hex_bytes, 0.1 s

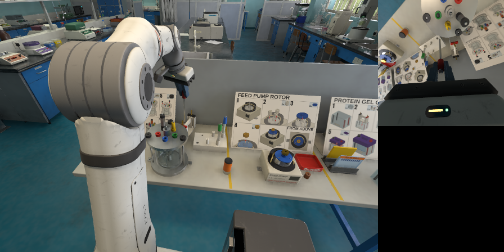R -20 320 639, 20 93 29, -82 0 57, 14. Base. Head -80 37. Camera 1458, 0 60 80, 100 0 0

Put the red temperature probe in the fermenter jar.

8AE8757408137FF88BEE0800800800800800
